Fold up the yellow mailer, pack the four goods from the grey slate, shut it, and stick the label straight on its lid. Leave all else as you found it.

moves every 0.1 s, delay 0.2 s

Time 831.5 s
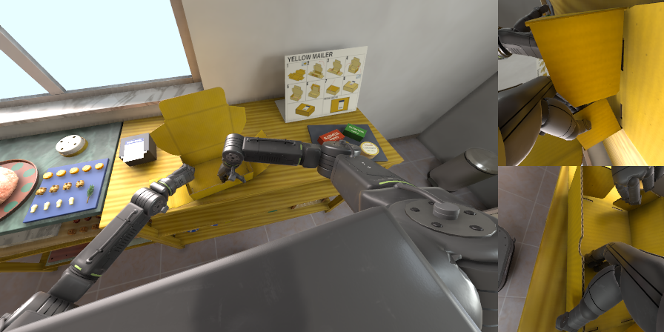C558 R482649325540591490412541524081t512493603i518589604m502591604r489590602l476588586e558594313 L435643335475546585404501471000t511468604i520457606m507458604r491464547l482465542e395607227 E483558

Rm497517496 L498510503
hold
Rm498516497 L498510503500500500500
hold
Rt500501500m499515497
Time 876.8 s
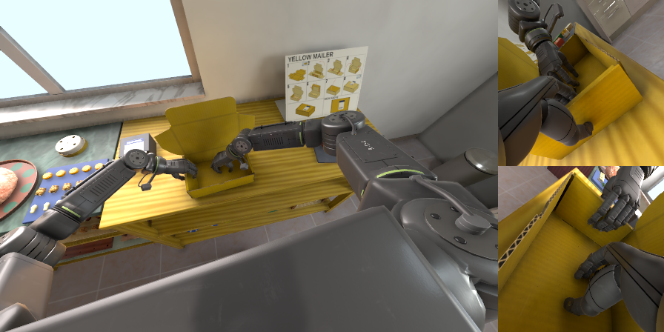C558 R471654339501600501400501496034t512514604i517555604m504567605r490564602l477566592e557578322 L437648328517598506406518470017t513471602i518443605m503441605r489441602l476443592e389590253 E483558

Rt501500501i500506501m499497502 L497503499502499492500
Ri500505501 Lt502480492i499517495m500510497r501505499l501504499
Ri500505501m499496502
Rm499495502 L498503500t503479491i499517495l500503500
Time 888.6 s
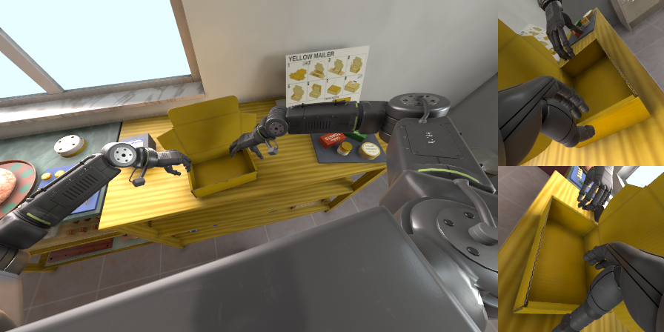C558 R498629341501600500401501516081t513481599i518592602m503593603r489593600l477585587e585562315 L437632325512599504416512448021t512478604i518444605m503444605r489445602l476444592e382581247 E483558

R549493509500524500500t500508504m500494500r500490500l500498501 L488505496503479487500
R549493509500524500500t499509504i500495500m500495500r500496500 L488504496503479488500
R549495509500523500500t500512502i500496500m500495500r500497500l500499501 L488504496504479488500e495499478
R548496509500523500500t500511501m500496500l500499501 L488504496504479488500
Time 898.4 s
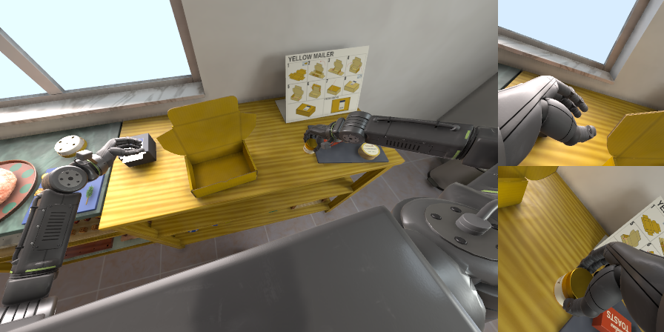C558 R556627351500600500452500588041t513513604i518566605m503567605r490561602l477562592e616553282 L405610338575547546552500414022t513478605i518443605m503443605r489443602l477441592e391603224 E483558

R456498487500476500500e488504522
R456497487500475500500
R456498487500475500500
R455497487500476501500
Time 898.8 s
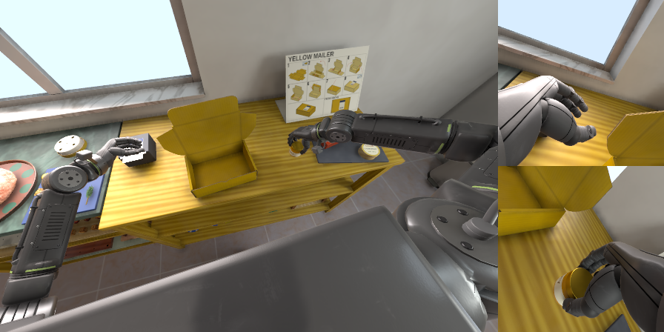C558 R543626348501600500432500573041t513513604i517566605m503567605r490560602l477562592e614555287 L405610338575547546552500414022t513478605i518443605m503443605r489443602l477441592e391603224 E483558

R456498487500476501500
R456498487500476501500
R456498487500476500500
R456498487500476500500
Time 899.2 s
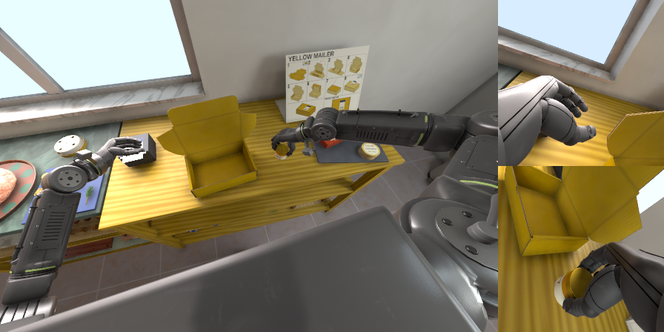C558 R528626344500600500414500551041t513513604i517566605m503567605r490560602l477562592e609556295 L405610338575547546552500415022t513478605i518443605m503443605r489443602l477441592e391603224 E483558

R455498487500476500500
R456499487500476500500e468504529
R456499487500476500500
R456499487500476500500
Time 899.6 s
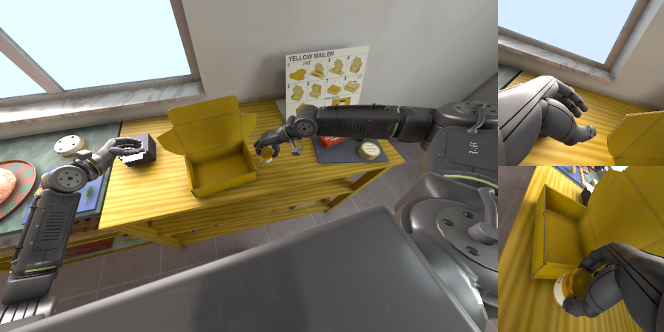C558 R513626340501600500403500525041t513513604i517566605m503567605r490560602l477562592e601559304 L405610337575547546552500415022t513478605i518443605m503443605r489443602l477441592e392603223 E483558

R456499487500476501500
R456499487500476501500
R456499486500476501500
R456498487500476500500
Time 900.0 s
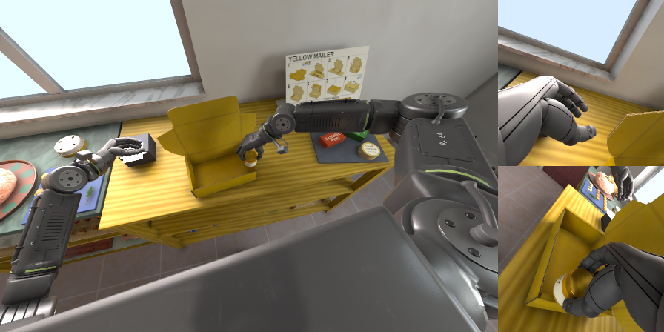C558 R498626336501600500400501498041t513513604i517566605m503567605r490560602l477562592e589560313 L405610337575547546552500415022t513478605i518443605m503443605r489443602l477441592e392603223 E483558

R456499487500476500500e453507519
R458499488500477500500e453506516
R465499489500481501500
R473498491500485501500
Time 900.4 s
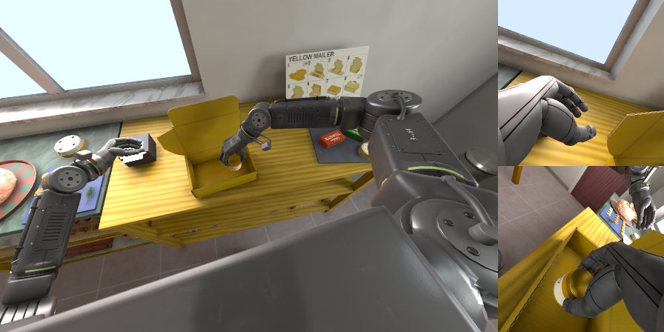C558 R483626332501600500405500470041t513513604i517566605m503567605r490560602l477562592e575564320 L405610337575547546552500415022t513478605i518443605m503443605r489443602l477441592e392603223 E483558

R484499494
hold
R499499498
hold
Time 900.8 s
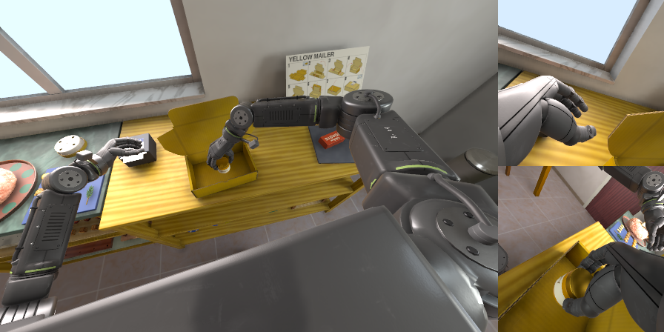C558 R474626329500600500411500454041t513513604i517566605m503567605r490560602l477562592e563566323 L405611337575547546552500414022t513478605i518443605m503443605r489443602l477441592e392603223 E483558

hold
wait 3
R502499499
hold
hold
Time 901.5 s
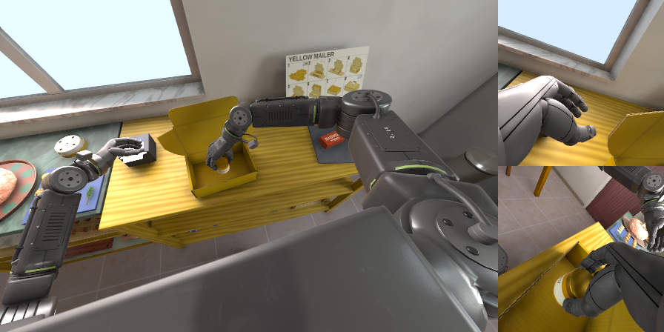C558 R474626329500600500411500454041t513513604i517566605m503567605r490560602l477562592e563566323 L405611337575547546552500414022t513478605i518443605m503443605r489443602l477441592e392603223 E483558

R501499499500499500500
hold
hold
R501507499
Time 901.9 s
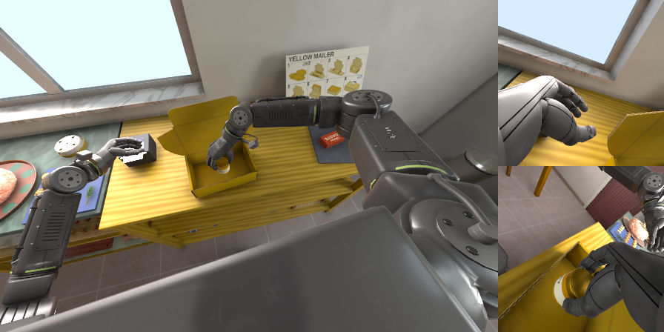C558 R474626329500600500411500454041t513513604i517566605m503567605r490560602l477562592e563566323 L405611337575547546552500414022t513478605i518443605m503443605r489443602l477441592e392603223 E483558

R502516500
R502529500
R502537501
R502542500e491520496
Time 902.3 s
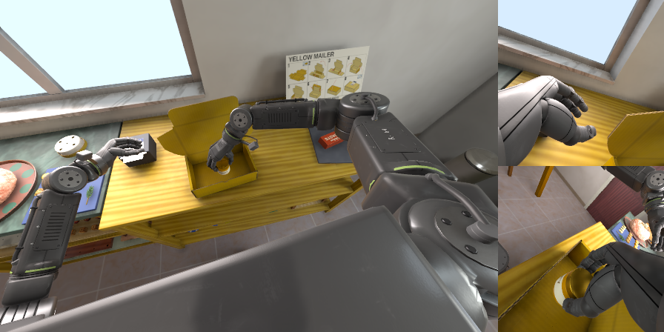C558 R474631330500600500411500454041t513513604i517566605m503567605r490560602l477562592e563568323 L405611337575547546552500414022t513478605i518443605m503443605r489443602l477441592e392603223 E483558

R501541499
R501533499
R501524499
R501513499
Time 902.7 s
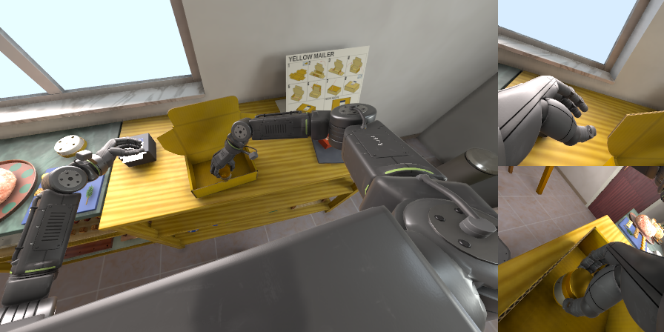C558 R475643330500600499411500454041t513513604i517566605m503567605r490560602l477562592e561573322 L405610337575547546552500415022t513478605i518443605m503443605r489443602l477441592e392603223 E483558

R501505499501500500500
hold
hold
hold
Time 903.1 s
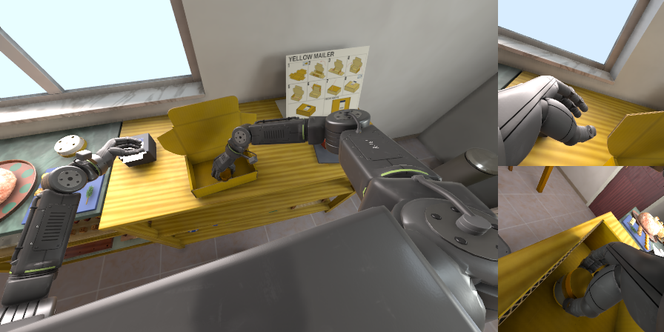C558 R475647330500600500411500454041t513513604i517566605m503567605r490560602l477562592e559577321 L405610337575547546552500414022t513478605i518443605m503443605r489443602l477441592e392603223 E483558

R501501499t501506500i500497500m500497500
Rt499500500i500499500m500499500
Rt500499500i500501500m500501500r500501500l500501500
Rt500499500i500502500m500502500r500502500l500502500
Rt500498500i500503500m500503500r500503500l500503500
Rt500497500i500503500m500503500r500504500l500504500
Rt500494500i500505500m500505500r500510500l500510500
Rt500495500r500511500l501508501
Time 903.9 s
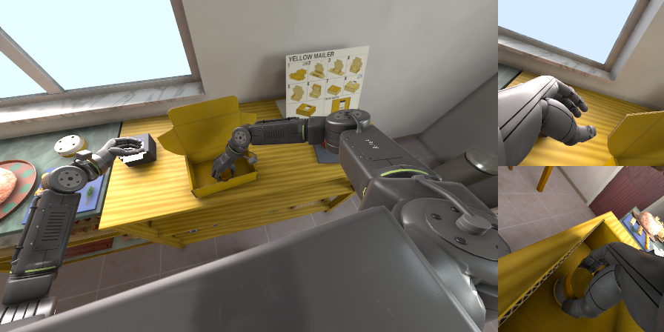C558 R475648330500600500411500454046t513510604i518569605m503569605r490563602l477564592e559577321 L405610337575547546552500414022t513478605i518443605m503443605r489443602l477441592e392603223 E483558

hold
Rt500499500l500503500
hold
hold
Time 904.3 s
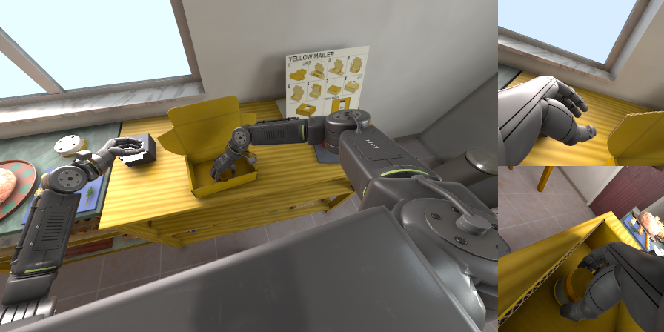C558 R475648330500600500411500454056t513505604i518573605m503574605r490574602l477574592e559577321 L405610337575547546552500414022t513478605i518443605m503443605r489443602l477441592e392603223 E483558

R501495499
R501488499
R501477499
R501467499
R501464499
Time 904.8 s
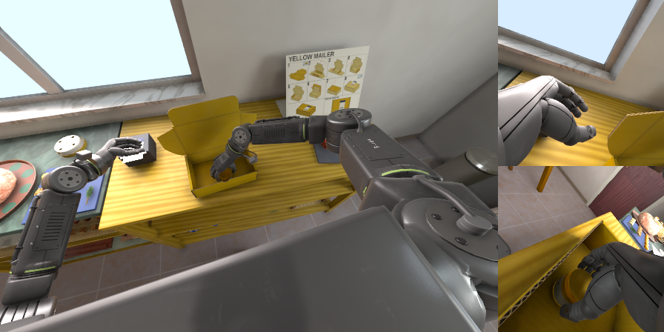C558 R475646330500600500411500454056t513505604i518573605m503574605r490574602l477575592e560576321 L405610337575547546552500414022t513478605i518443605m503443605r489443602l477441592e392603223 E483558

R501467499
R501477499e502486504
hold
R501495500
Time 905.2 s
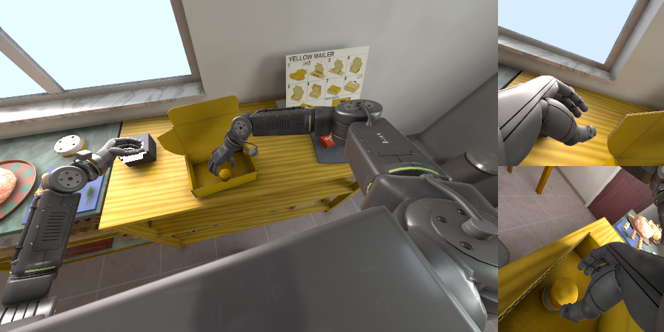C558 R475635330500600501411500454056t513505604i518573605m503574605r490574602l477575592e562571322 L405610337575547546552500414022t513478605i518443605m503443605r489443602l477441592e392603223 E483558

hold
hold
hold
R512499503500505500500t500498500i500502500m500502500r500502500l500503499
R525498509500509500500t500492500i500508500m500508500r500508500l500507497
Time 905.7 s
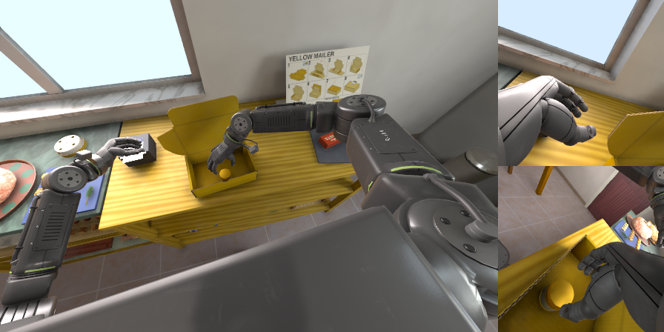C558 R475633330500600500411500454056t513505604i518573605m503574605r490574602l477575592e563568323 L405610337575547546552500414022t513478605i518443605m503443605r489443602l477441592e392603223 E483558

R543496516500516500500m500507500r500507500
R556495521500520500500
R564495524500523500500t500498500e555488480
R567495526500524500500e556487475
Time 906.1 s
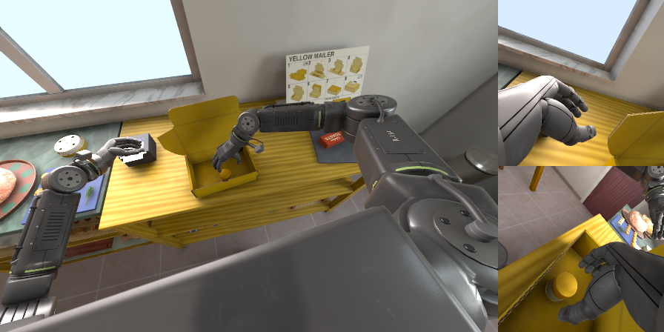C558 R481632332500600500408500462067t513499604i518579605m503579605r489580603l477578590e569567321 L405610337575547546552500414022t513478605i518443605m503443605r489443602l477441592e392603223 E483558

R567495526500525500500e551487473
R567496526500525500500e547488471
R567496526500525500500e542489470
R567497526500525500500e537488471
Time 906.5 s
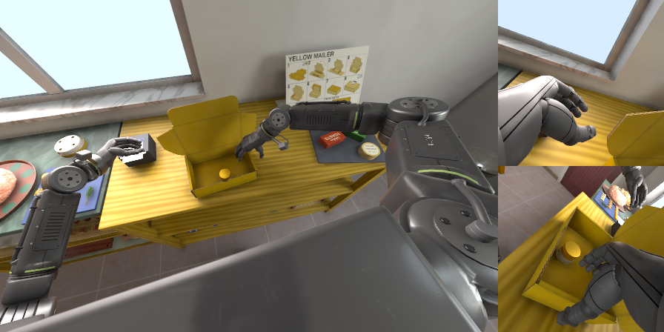C558 R502631341500600500401500488071t513497604i518581605m503581605r489581602l478579590e588563313 L405610337575547546552500414022t513478605i518443605m503443605r489443602l477441592e392603223 E483558

R567497526500525500500
R567498526500525499500
R567499526500525499500
R567500526500525499500
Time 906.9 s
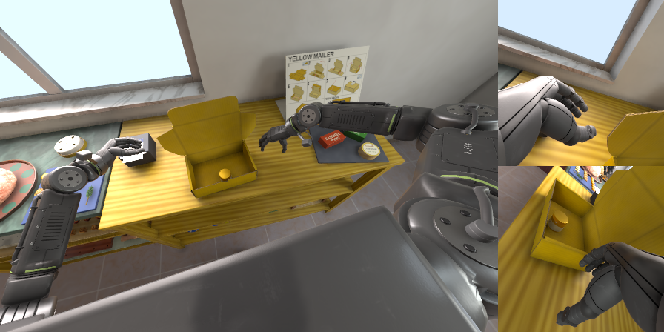C558 R528629351499600500402499521071t513497604i518581605m503581605r489581602l478579590e604559301 L405610337575547546552500414022t513478605i518443605m503443605r489443602l477441592e391603223 E483558

R567499526500525500500
R567499526500525500500
R567499526501525500500
R566499526501525499500
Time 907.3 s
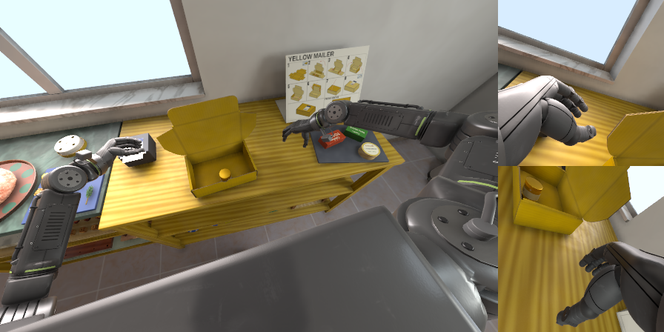C558 R550630360500600500412500548071t513497604i518581605m503581605r489581602l478579590e610557293 L405610337575547546552500414022t513478605i518443605m503443605r489443602l477441592e391603224 E483558

R566500526501525499500
R566499526500524499500
R567499526500525499500
R564500525500524500500
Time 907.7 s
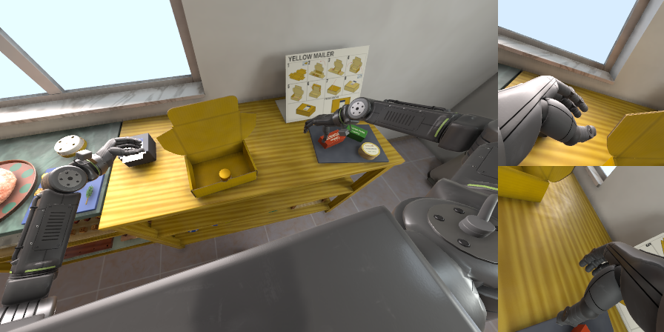C558 R570629368500600500427500569071t513497604i518581605m503581605r489581602l478579590e612556290 L405610338575547546552500414022t513478605i518443605m503443605r489443602l477441592e391603224 E483558

R554507521501521500500e495501509
R541515516501516499500e492505512
R525523510
R511527504500504499500
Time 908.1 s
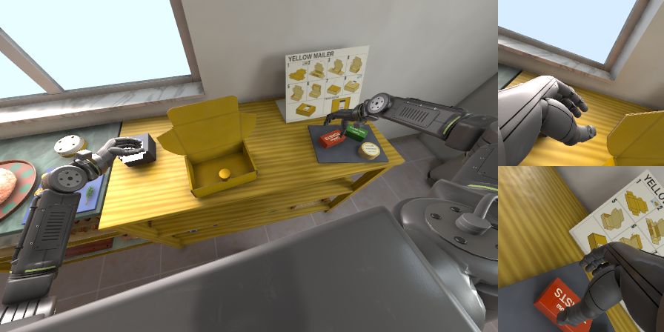C558 R593631377499600500451500587071t513497604i518581605m503581605r489581602l478579590e611557291 L405610338575547546552500414022t513478605i518443605m503443605r489443602l477441592e391603224 E483558

R503521501
hold
R499503499
hold
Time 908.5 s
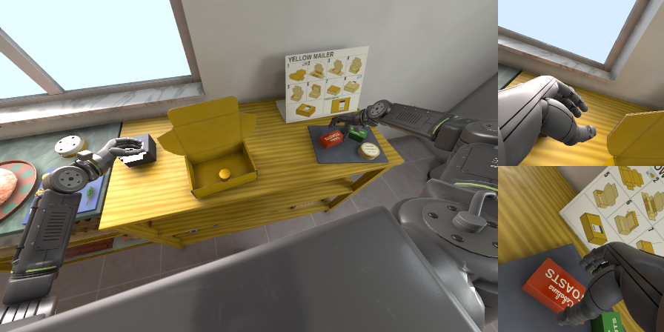C558 R598639379500600500456500590071t513497604i518581605m503581605r489581602l478579590e609560293 L405611337575547546552500414022t513478605i518443605m503443605r489443602l477441592e391603223 E483558

hold
hold
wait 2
R498498499
hold
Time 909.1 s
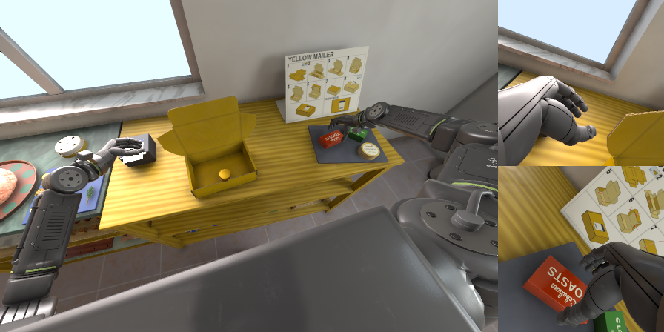C558 R598640379500600500456500590071t513497604i518581605m503581605r489581602l478579590e609561293 L405611337575547546552500414022t513478605i518443605m503443605r489443602l477441592e391603223 E483558

R498498499
hold
hold
hold
R498510500
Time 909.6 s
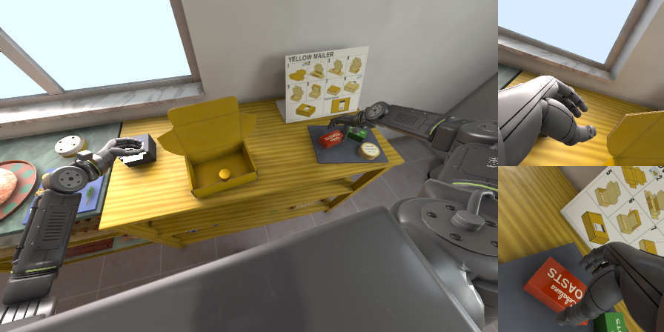C558 R597639379500600500456500590071t513497604i518581605m503581605r489581602l478579590e609561293 L405611338575547546552500414022t513478605i518443605m503443605r489443602l477441592e391603223 E483558

R497520501500501500500
R497528501
R498528501
R499520500
hold
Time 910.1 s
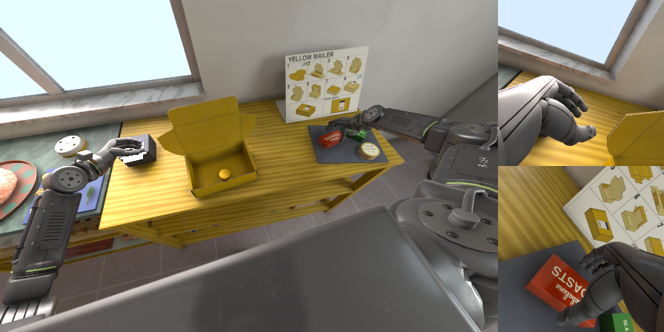C558 R596645379500600500457500590071t513497604i518581605m503581605r489581602l478579590e607564295 L405611338575547546552500414022t513478605i518443605m503443605r489443602l477441592e391603224 E483558

hold
hold
R500499499
hold
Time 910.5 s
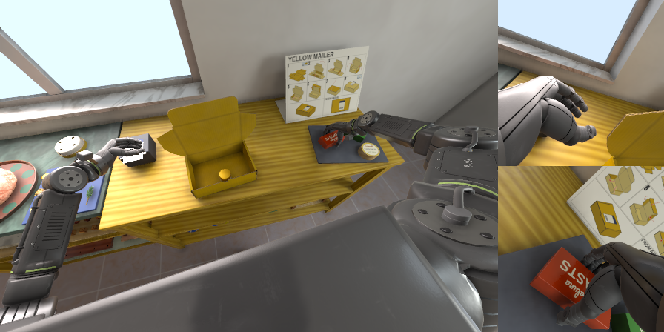C558 R596650380500600500457500590071t513497604i518581605m503581605r489581602l478579590e605567297 L405611337575547546552500414022t513478605i518443605m503443605r489443602l477441592e391603223 E483558

hold
Rt500505500i500494500m500495500r500496500l499494502
hold
Rt500505500m500495500r500496500
Rt500505500i500494500m500495500r500496500l500498499
Rt500505500i500494500m500495500r500496500
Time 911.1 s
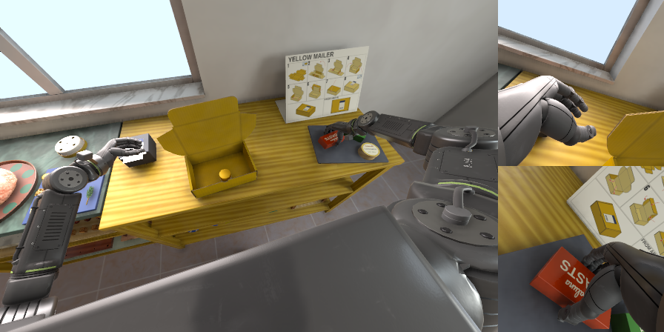C558 R596650380500600500457500590062t513502604i518576605m503577605r490578602l477572593e605567297 L405611337575547546552500414022t513478605i518443605m503443605r489443602l477441592e391603223 E483558

Rt500505500i500494500m500495500r500496500
Rt500505500i500495500m500495500r500495500l499497499
Rt499500500i500499500m500495500r500495500l499495500
Rm500495500r500495500l500494500
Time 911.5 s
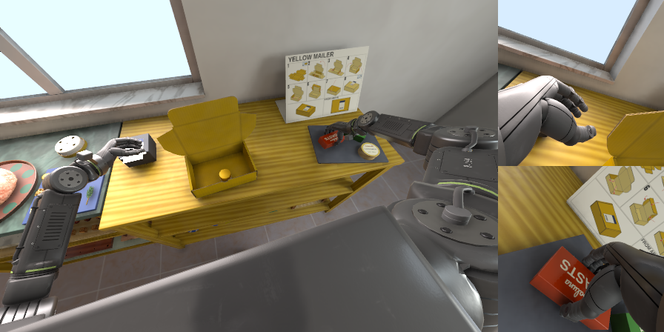C558 R596650380500600500457500590053t513506604i518571605m503571605r490573602l477570591e605567297 L405611337575547546552500414022t513478605i518443605m503443605r489443602l477441592e391603223 E483558

Rt500505500i500498500m500501500r500494500l500499500
Rt500512500i500496500m500501500
Rt500517499i500494500m500500499
Rt500515499m500497499r500498500
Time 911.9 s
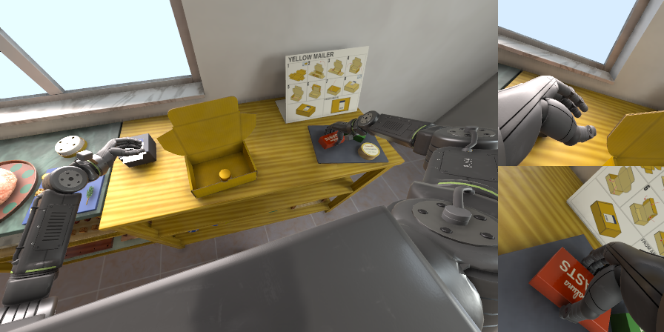C558 R596650380500600500457500590052t513505604i518569605m503570605r489567602l477567591e605567297 L405611337575547546552500414022t513478605i518443605m503443605r489443602l477441592e391603223 E483558

Ri500493500l501498500
Rt499513499i500492499
Rr500497499
hold
hold
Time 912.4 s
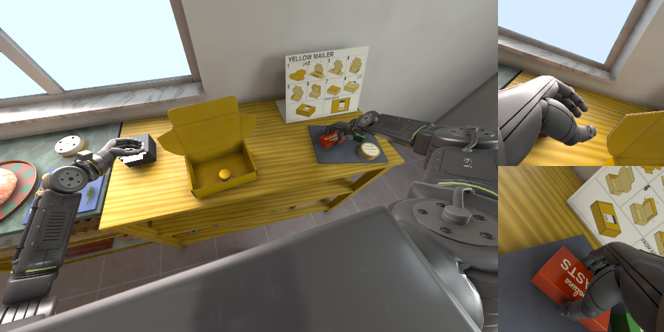C558 R596650380500600500457500590049t514507605i518569605m503569605r489568603l477567591e605567297 L405611337575547546552500414022t513478605i518443605m503443605r489443602l477441592e391603223 E483558

hold
hold
R500492499
R500480499
R497465498501499500500
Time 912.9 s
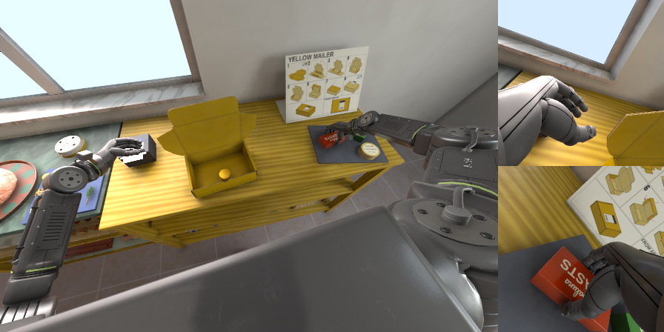C558 R596650380500600500457500590049t514507605i518569605m503569605r489568602l477567591e605567296 L405611337575547546552500414022t513478605i518443605m503443605r489443602l477441592e391603223 E483558

R491453496501497500500
R479454492500493500500
R462465486500486500500t498513499i500493500m500498500r501498500
R446479481500481500500
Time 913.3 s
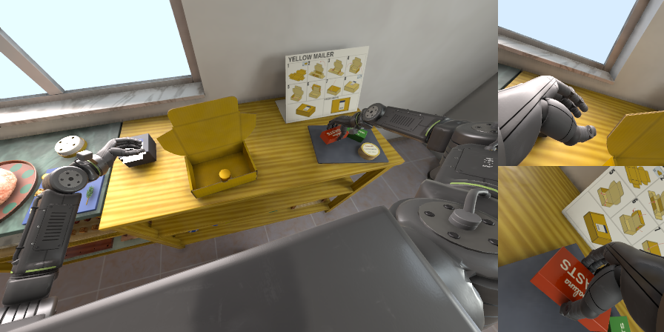C558 R595639379500600501455499589049t514507605i518569605m503569605r489568602l477567591e608562294 L405611337575547546552500414022t513478605i518443605m503443605r489443602l477441592e391603223 E483558

R436490478500477500500
R431494477500476500500e497496506
R430497476500475500500
R429497476500475500500
